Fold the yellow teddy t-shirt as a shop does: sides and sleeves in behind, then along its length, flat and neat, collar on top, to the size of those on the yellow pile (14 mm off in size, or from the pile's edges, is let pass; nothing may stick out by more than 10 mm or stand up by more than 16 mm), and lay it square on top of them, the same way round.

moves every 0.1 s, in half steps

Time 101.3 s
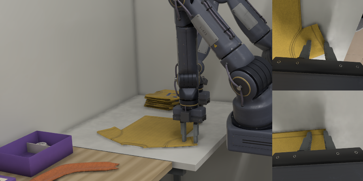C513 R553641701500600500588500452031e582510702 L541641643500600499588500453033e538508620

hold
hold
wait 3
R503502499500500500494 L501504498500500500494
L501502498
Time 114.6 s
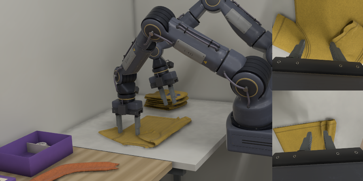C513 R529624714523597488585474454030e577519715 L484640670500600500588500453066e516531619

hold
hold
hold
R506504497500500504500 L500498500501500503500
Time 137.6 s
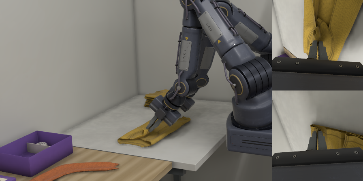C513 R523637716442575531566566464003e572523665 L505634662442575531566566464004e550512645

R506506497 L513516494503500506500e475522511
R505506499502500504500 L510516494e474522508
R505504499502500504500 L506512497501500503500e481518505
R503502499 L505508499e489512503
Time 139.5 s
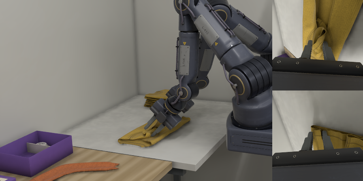C513 R522637717440573532564568465024e570525664 L504636662440573533565568466028e545515645

R499494502500500500506 L497494501500500500506
R498494503 L497494501
R499496502 L497494501500500500505
R504496498 L499494502496500495500
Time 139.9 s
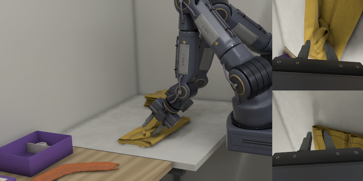C513 R522637717440573532564568465030e571524664 L503635663440573533565568465038e546515644

R510496494 L503494499494500487505
R513496494499500497500 L504494498490500481500
R514496492498500496500 L505496496489500480506
R517494491497500494500 L504496498487500479500
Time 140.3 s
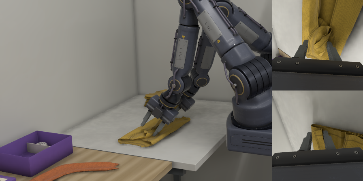C513 R524636716442575532566566464030e572523664 L504635662451583527573556461049e548510640

R518492492497500494500 L504496498488500477504
R519490490495500493500 L504496498487500474500
R519490490494500490500 L502498497486500471504
R519490490494500487500 L501498498485500470500
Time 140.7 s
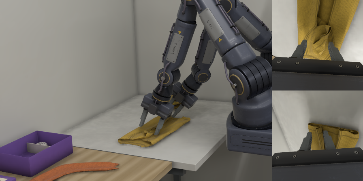C513 R528634714447580529570561462030e576517668 L504634662468593518582537456057e549507637

R518488492492500486500 L501500498485500470504
R519484490489500482500 L503502499485500470500
R518480489490500478500 L502502497484500472500
R517476491487500474500 L502502497484500472500
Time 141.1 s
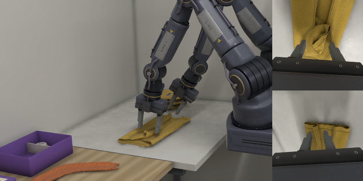C513 R531631712459588523578547458030e582509677 L504635662488599507587514453061e547509637

R517474491485500473500 L502504497485500473504
R515472495485500473500 L503506499487500474500
R516472493485500473500 L501506498488500477500
R513474494485500473500e523494571 L501504498489500480500
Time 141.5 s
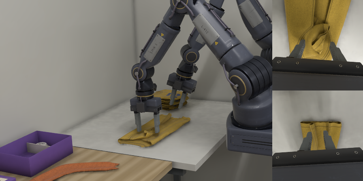C513 R534625711476596513585527454030e589503694 L503636661506600497588494453065e542514640

R511478493488500477500e514500556 L501504498491500483500
R508486498493500484500 L501502498494500490500
hold
hold
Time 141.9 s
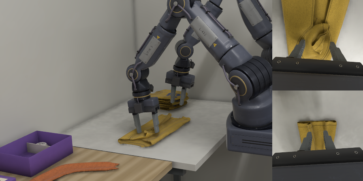C513 R535623710485599508587517453030e591503701 L504637661512599494587486453065e539517641

hold
L506500497
R501498498 L510502494
L513500494
L514500492
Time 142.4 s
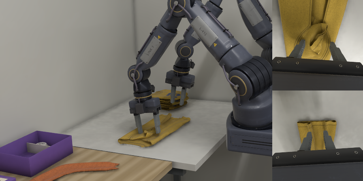C513 R535623710485599508587517453030e591503701 L505637660512599494587487453065e540516641

L514500492
L517500491e505498503
L518500489e508496502
L518500489e505496499
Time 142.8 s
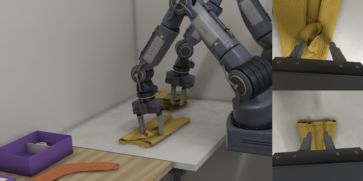C513 R535623710485599508587517453030e591503701 L508637659512599494587487453065e541515640

L519500488e505494496
L520498489e505494496
L521498487e506492497
L521498487e505494496
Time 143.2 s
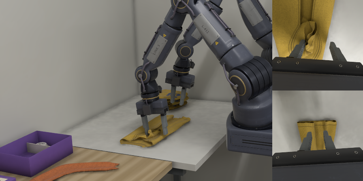C513 R535623710485599508587517453030e591503701 L512637656512599494587487453065e543513639

L521500487e505494496
L521500487e505494496
L521498487e506494494
L521496487e506492494
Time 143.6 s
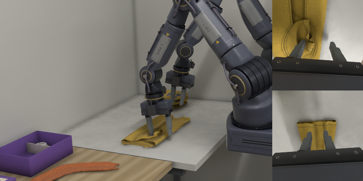C513 R535623710485599508587517453030e591503701 L516637654512599494587487453065e544511638

L520496489e507494495
L520496489e507494495
L519496488e506494494
L518494489e506492494
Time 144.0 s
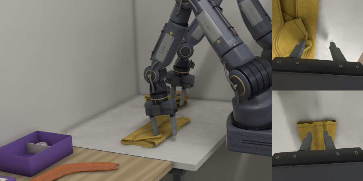C513 R535623710485599508587517453030e591503701 L520637651512599494587487453065e546510637

L518492489e507492495
L518490489e509490492
L516486488e510490490
L514484492e510490490
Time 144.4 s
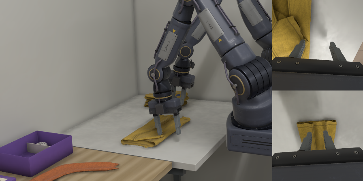C513 R535623710485599508587517453030e591503701 L523635649512599494587487453065e548507635

L511484493e510490490
L508482493e510490490
L505478496e513490489
L504476498e514488487
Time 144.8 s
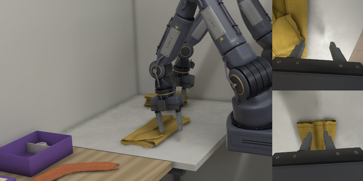C513 R535623710485599508587517453030e591503701 L524631648512599494587487453065e551504632

L502476497e512488486
L503476495e511488488
L502484497e507494492
Le501500498
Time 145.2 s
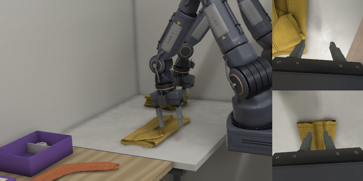C513 R535623710485599508587517453030e591503701 L525627647512599494587487453065e553502629

hold
hold
R506500497501492503500 L492494509499494497500
R510500494503482502500 L483490518497488498497
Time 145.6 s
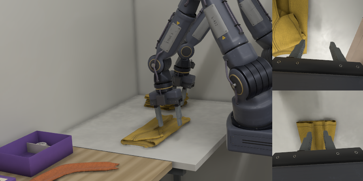C513 R536623710484598508588518457030e592503701 L523626649513599494588485456065e553502630

R510500494503478502500 L477488524497482498500
R511498493504476500500 L478488526497482501500
R513498494504476500500 L477488528497480501500
R513498494506474501503 L476488530496480500497
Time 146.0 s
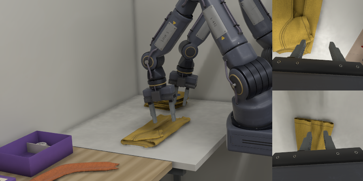C513 R538623708482598509594519473030e593502702 L518624654514599493594484468059e553504633

R513500494507474500500 L477488533496478500500
R514500492507472500500 L476490534496478500497e500518532
R512500491507472500500 L479490536496476500500e499520534
R512500491507470500500 L480490539496474500500e497520533
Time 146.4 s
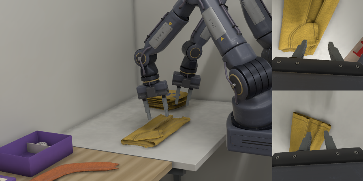C513 R540623707481598510598520494033e595501701 L513622662516598492597483486056e552508640

R511502493507470500500 L480492539496474500500e496520530
R511502493507470500500 L481492540496474500495
R510502494507470500500 L485494542495472501500
R510500494508468498500 L488496541495472501500
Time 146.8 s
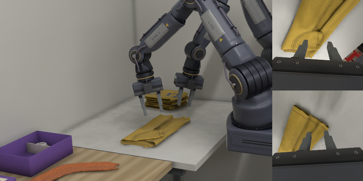C513 R542624706479597511597519517033e596500701 L509621671518598491598483506051e552512646

R507500495508468498500 L488498544493470500500
R506502494506468497500 L491498543493470500494
R505504496506468497500 L495500548493468500500
R505504496508466498500 L500502553493466500497
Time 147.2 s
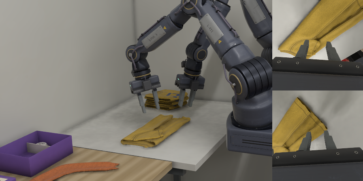C513 R543625705478597511590516540033e596500702 L508621681520597490594484529042e552518653

R505506496508466498500 L504504558492464502500
R505508496509466496500 L504506560492462502496e508542542
R505510496509466496500 L507508564492462502500e507546543
R503510495509466496500 L510510563492462502500
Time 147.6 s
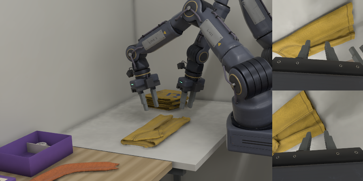C513 R544627704478597511577510562033e595501703 L509622694521597489583488554038e554526661

R503510495508468498500 L511510562492464502500
R503510495506470497500 L513512558492466502496
R502510497506474497500 L512512551492470502500
R501510498505478499500 L513512545495472501500
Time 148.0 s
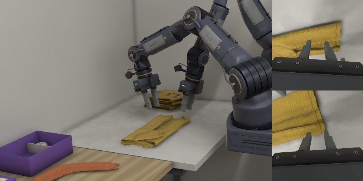C513 R544629704478597512563505577033e593502703 L511625706522597488568493573034e554535668

R502510497505482499500 L514512536496476502500
R504512498504486498500 L514514531496480502500
R501512498503488499500 L513516526496484502500
R500512500503490499500 L511516520497486501500
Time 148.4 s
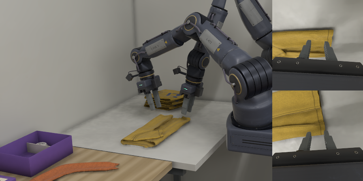C513 R544632704477597512555503584033e590504702 L514628712523597488558497582034e555540671

R501512498503490499500 L513516517497488501500
R498512499503492499500 L512518516499490502500
R500512500501492498500 L511522513499490502500
R500512500501494498500 L509520512499492502500
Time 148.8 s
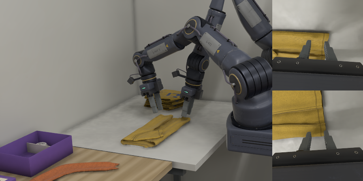C513 R544634704478597511549501587033e587505701 L516633715523597488551498586034e555544673

R500512500500496500500 L508520509499494502500
R498512499502496501500 L509518508499494502500
R498512499 L509518505500494500500
R499510497 L507516504500496500500
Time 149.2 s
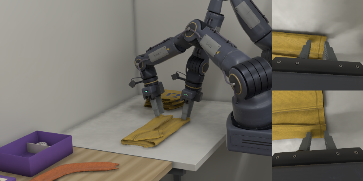C513 R543637704478597512547500588033e585507699 L518637717523597488548499588034e556547674

L503510502
R501500498
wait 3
R500500500 L501500498
R498506499 L503506495
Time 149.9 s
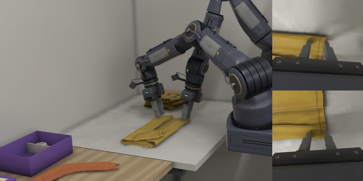C513 R543638704477597512548500588033e584508698 L518638718523597488547499588034e556548675

R498510499 L502512492498500499500
R497510498 L502512492
R497508498 L502512492
R498506499 L503510495
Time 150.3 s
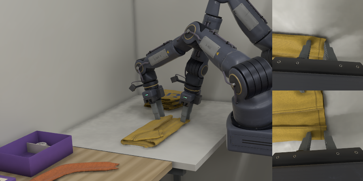C513 R542640704477597512548500588033e581509697 L518640716523596488547500588034e555549675

R499506497 L505506499
R499506497
hold
R498506496
hold
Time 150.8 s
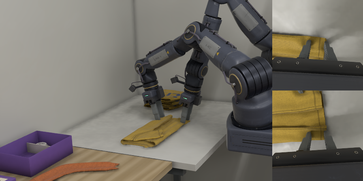C513 R542641704477597512548500588033e580510696 L518640716523597488547500589034e555549675

hold
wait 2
R499504497500498500496 L505504499500502500494
L505506499
R499502497
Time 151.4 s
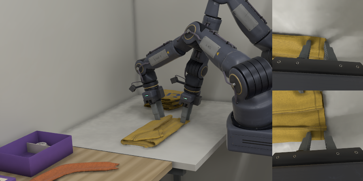C513 R542641704478597512547500588033e581510696 L518641716523597488547500588034e555549675

L505506499
R499504497
hold
R500504496502500501495 L505506499500500500496
hold
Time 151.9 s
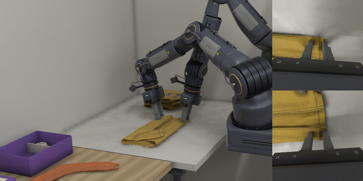C513 R542641705477597512548500588025e581510696 L518641716523597488547500588025e555549675

hold
R500504488 L507504500
R498504487499496497496 L507504500500502500496
L507506500
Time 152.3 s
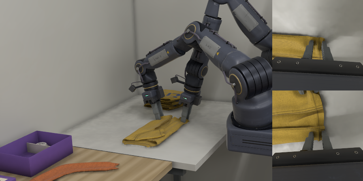C513 R542641705478597512548500588021e580510696 L517640716523597488547500588021e555549674

hold
hold
R499504495499500502495 L507506500500502500495
hold
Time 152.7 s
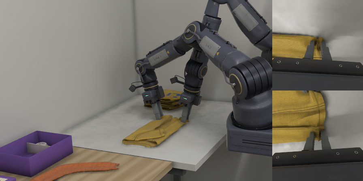C513 R542641704478597512548500588016e581510696 L518641716523597488547500588017e555549675

L505506499
R500504493
R500504493501498498496 L505504499498500499496
hold
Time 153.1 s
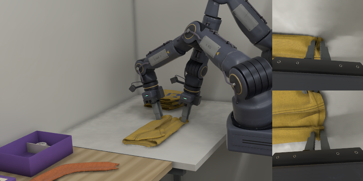C513 R542641704478597512548500588013e580510696 L517640716523597488547500588013e555549675

R500504493
L506508497
R500504493500498500496 L506508497500500500496
R498502492 L506510497
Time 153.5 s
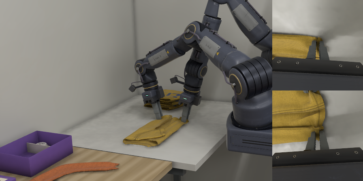C513 R542641704478597512548500588010e581510696 L517641716523597488547500588008e555549675

hold
R500504493
R500504493500498500497 L506508497500502500497
L505506499
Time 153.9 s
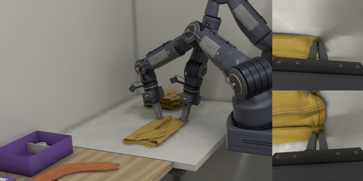C513 R541641704478597512548500588007e581510696 L517641715523597488547500588004e555549674

R500506493 L507506500500502500503
L505504499
hold
hold
L507504500498500499495
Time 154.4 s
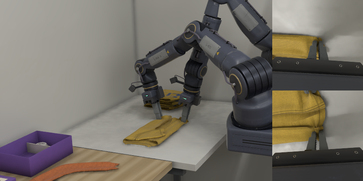C513 R541641704478597512548500588007e580510696 L517641715523597488547500588005e555548674

hold
R500504493 L505506499
hold
R501502491 L505510496
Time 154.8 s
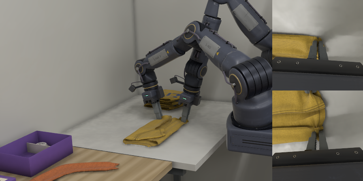C513 R541641704478597512548500588007e580510696 L517640715523597488547500588003e555549674

hold
L506510497
hold
hold
R498504492
hold
R500504493 L505508499
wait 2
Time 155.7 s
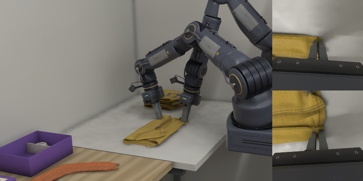C513 R542641704478597512548500588007e580510696 L517640716523597488547500588003e555549674

L505508499
hold
L506510497
hold
R500502493
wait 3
R500504493 L505508499
hold
hold
R500502493
L506510497
hold
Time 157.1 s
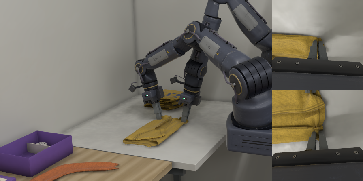C513 R542641704478597512548500588007e581510696 L517641715523597488547500588003e555549674

L506510497
hold
hold
R500504493 L505508499
hold
L505506499
hold
hold
L506508497
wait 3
L505506499
hold
R500506493 L504504500
hold
R500504493 L505506499
